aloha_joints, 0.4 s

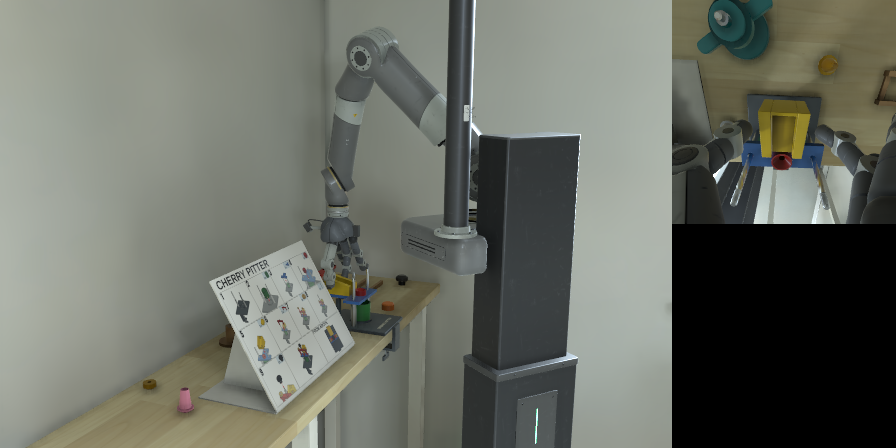R joints -51 38 -30 123 32 34 31, 460 187 129, -1 0 -100, 65 -76 -1, 76, tips 0 -51 176, 30 122 159, 0 49 178, -30 116 165. Torso joints 927. Base. Camera -1246 993 654, 89 -42 -19, -43 -90 0
[-0.893, 0.670, -0.523, 2.139, 0.553, 0.593, 0.538, 0.50, 0.000, -0.051, 0.176, 0.030, 0.122, 0.159, 0.000, 0.049, 0.178, -0.030, 0.116, 0.165, 0.927, 0.000, 0.000, 0.000]

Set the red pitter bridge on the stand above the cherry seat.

[-0.891, 0.540, -0.566, 2.188, 0.544, 0.584, 0.515, 1.00, 0.000, -0.089, 0.176, 0.030, 0.126, 0.156, 0.000, 0.087, 0.178, -0.030, 0.124, 0.157, 0.927, 0.000, 0.000, 0.001]
